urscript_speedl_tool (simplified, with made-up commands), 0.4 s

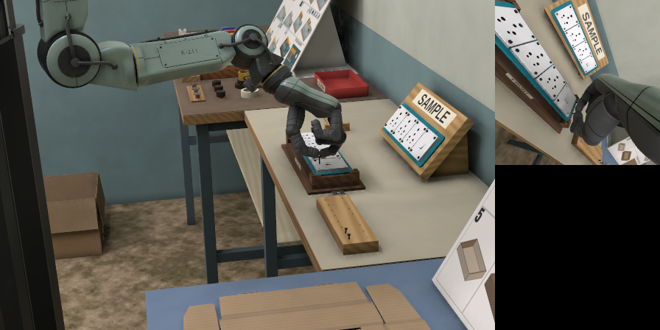R 118 557 1481, 7 89 -44, 99 0 14, 0, tips 22 46 128, 25 65 130, 8 53 85, -13 49 76. Base. Camera 619, -2 36 93, 100 4 0

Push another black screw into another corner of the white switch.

speedl(in_tool([0.020, 0.001, -0.006, 0.00, 0.00, 0.00]), a=5)
rq_move(255)
set_thumb([0.000, 0.000, 0.000])
set_index([0.000, 0.000, 0.000])
set_middle([0.000, 0.000, 0.000])
set_ring([0.000, 0.000, 0.000])
set_base([0.000, 0.000, 0.000])
